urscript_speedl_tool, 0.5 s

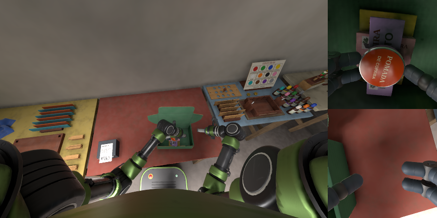R 289 768 293, 4 94 34, 100 -1 -10, 47, tips 0 -32 129, 12 31 130, -12 31 130. L 74 835 269, -3 100 5, 100 2 1, 50, tips 0 34 130, 12 -33 132, -12 -33 132. Base. Camera 881, 0 85 52, 100 0 0

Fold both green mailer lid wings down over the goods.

speedl(in_tool([0.000, 0.000, 0.000, 0.00, 0.00, 0.00]), a=5) # right
rq_move(161) # right
set_thumb([0.000, 0.000, 0.000]) # right
set_index([0.000, 0.000, 0.000]) # right
set_middle([0.000, 0.000, 0.000]) # right
speedl(in_tool([0.000, 0.001, -0.008, 0.00, 0.00, 0.00]), a=5) # left
rq_move(127) # left
set_thumb([0.000, 0.013, 0.018]) # left
set_index([0.000, -0.011, 0.016]) # left
set_middle([0.000, -0.013, 0.016]) # left
set_base([0.000, 0.000, 0.000])
